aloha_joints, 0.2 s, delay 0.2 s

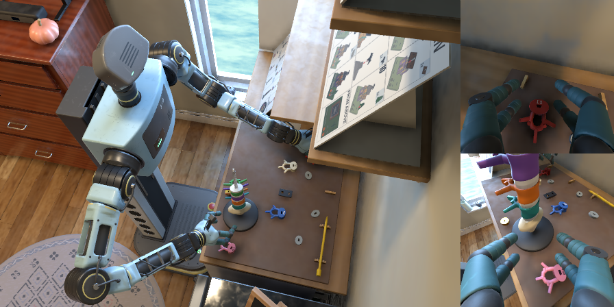R joints -3 85 -47 130 74 -10 61, 338 -171 878, 38 66 -64, 87 -50 0, 58, tips 19 -37 131, 19 37 131, -19 37 131, -19 -37 131. L joints 18 15 -27 83 -17 -54 141, 631 222 848, 77 20 -61, 26 -97 0, 52, tips 19 34 131, 19 -34 131, -19 -34 131, -19 35 131. Torso joints 753. Base. Camera 589 -631 2257, -19 47 -87, 97 24 -8
[0.317, 0.261, -0.479, 1.447, -0.298, -0.942, 2.462, 0.47, 0.019, 0.034, 0.131, 0.019, -0.034, 0.131, -0.019, -0.034, 0.131, -0.019, 0.035, 0.131, -0.049, 1.476, -0.812, 2.273, 1.300, -0.177, 1.065, 0.52, 0.019, -0.037, 0.131, 0.019, 0.037, 0.131, -0.019, 0.037, 0.131, -0.019, -0.037, 0.131, 0.753, 0.000, 0.000, 0.000]

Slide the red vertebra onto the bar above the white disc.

[0.319, 0.255, -0.483, 1.433, -0.329, -0.917, 2.484, 0.47, 0.019, 0.034, 0.131, 0.019, -0.034, 0.131, -0.019, -0.035, 0.132, -0.019, 0.035, 0.131, -0.049, 1.476, -0.813, 2.273, 1.301, -0.177, 1.063, 0.52, 0.019, -0.037, 0.131, 0.019, 0.037, 0.131, -0.019, 0.037, 0.131, -0.019, -0.037, 0.131, 0.752, 0.000, 0.000, 0.000]
